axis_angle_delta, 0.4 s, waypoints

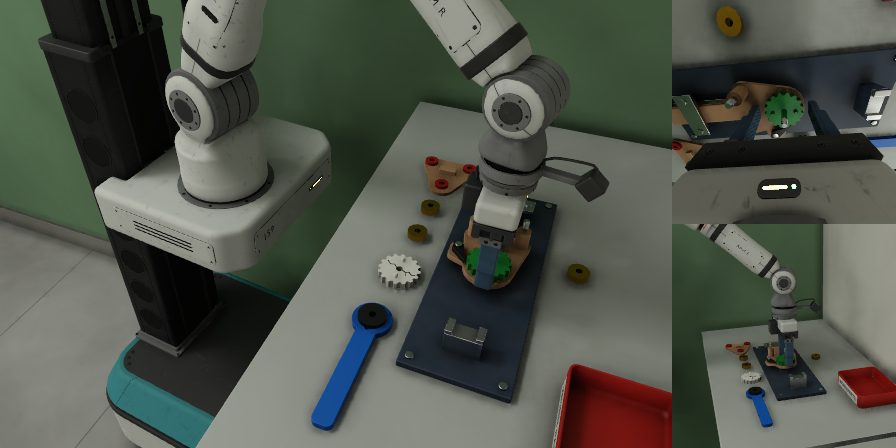R 537 -70 44, 0 -1 -100, 9 -100 1, 69. Base. Camera 629 -633 562, -37 66 -65, 88 48 -1

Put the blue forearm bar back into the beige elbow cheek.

position: -0.1 -0.1 3.9; rotation: 0.01 -0.02 -1.00 0.2
base: 0.0 0.0 0.0
